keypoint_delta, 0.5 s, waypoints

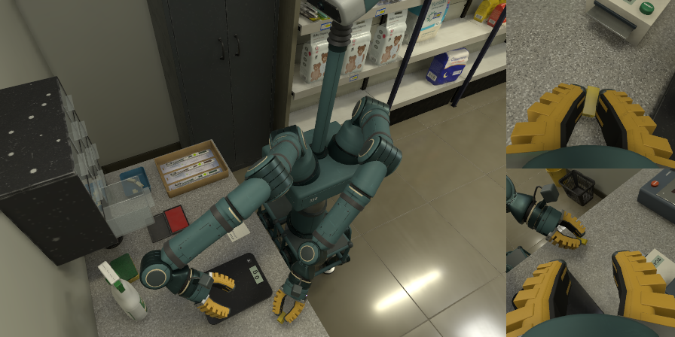R -72 848 311, 79 60 -13, -16 1 -99, 42. L 85 1017 330, -43 63 -65, -84 0 54, 12. Camera 1990, 0 75 66, 100 0 0

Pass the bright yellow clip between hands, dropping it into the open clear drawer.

R531494591500500488497499497 L537438494442494588410494573
